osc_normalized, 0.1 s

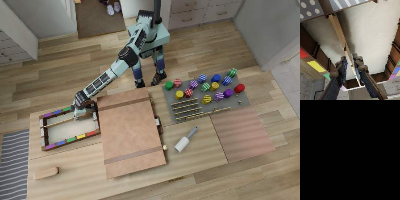R 365 -710 53, -6 -51 -86, 99 -12 0, 19. Base. Camera 862 -358 1116, -34 15 -93, 42 91 -1

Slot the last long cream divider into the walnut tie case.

[0.000, 0.000, 0.044, 0.000, 0.000, 0.000, 0.72, 0.000, 0.000, 0.000]
